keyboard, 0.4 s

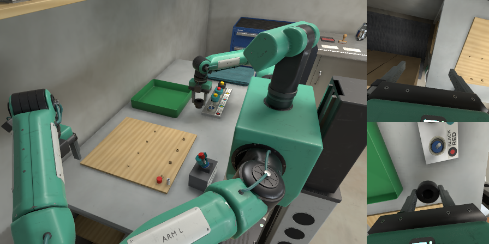R 98 645 1044, 0 100 0, 92 0 -38, 53. L -325 488 421, -1 100 0, 35 0 94, 110. Camera 767, 1 60 80, 100 -2 0

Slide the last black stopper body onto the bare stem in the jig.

R> d63 w58 x9
